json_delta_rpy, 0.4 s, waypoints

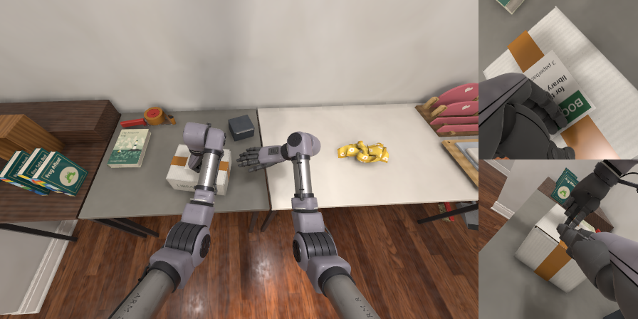R 594 -95 144, 2 17 -99, 12 98 17, 29, tips 55 104 74, 30 143 97, 5 153 102, -20 145 97, -44 122 85. L 614 124 142, -7 -52 -85, -13 -84 53, 24, tips 15 -26 124, 22 -65 125, 5 -66 125, -11 -40 66, -27 -38 59. Base. Head 0 58. Camera 229 0 807, 53 0 -85, 0 -100 0

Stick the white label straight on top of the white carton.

{"right": {"position": {"x": -0.6, "y": -0.1, "z": 0.1}, "thumb": {"thumb_x": 0.0, "thumb_y": -0.5, "thumb_z": 0.0}, "index": {"index_x": 0.4, "index_y": 0.6, "index_z": -0.6}, "middle": {"middle_x": 0.0, "middle_y": -0.3, "middle_z": 0.6}, "ring": {"ring_x": 0.1, "ring_y": -0.6, "ring_z": 0.6}, "little": {"little_x": 0.1, "little_y": 0.1, "little_z": -0.1}}, "left": {"position": {"x": 6.0, "y": 44.5, "z": -2.2}, "rotation": {"roll": -0.1, "pitch": 0.1, "yaw": -0.1}, "grip": 0.28, "thumb": {"thumb_x": 0.1, "thumb_y": 0.4, "thumb_z": 0.0}, "index": {"index_x": 0.0, "index_y": -3.7, "index_z": 0.9}, "middle": {"middle_x": 0.0, "middle_y": -2.5, "middle_z": 0.4}, "ring": {"ring_x": -0.1, "ring_y": 0.0, "ring_z": 0.1}, "little": {"little_x": -0.4, "little_y": -0.2, "little_z": -0.7}}, "head": {"pan": 0.2, "tilt": 0.0}}
